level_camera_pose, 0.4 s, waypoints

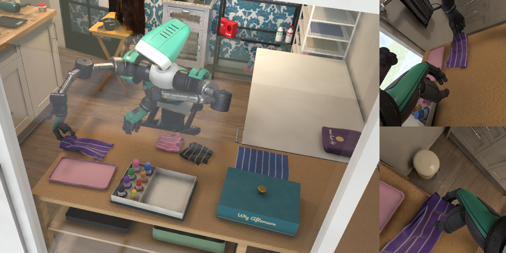R -516 1161 1432, 58 80 -12, -78 60 17, 43, tips 15 16 124, 24 74 125, 6 75 125, -10 40 66, -22 39 59. L -197 1059 1393, 0 100 0, 93 0 37, 17, tips 15 -31 124, 24 -63 125, 7 -62 125, -10 -41 66, -21 -39 59. Base. Camera 1993, 4 59 81, 100 -7 0
R371790608558580488422560517043t500500500i500500500m500500500r500500500l500500500 L451765598500600500593500537017t500500500i500500500m500500500r500500500l500500500 B500500500

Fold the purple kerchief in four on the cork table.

R371791608556582488420557517030t500507500i500494500m500492500l501500500 L451765598500600500593500537016
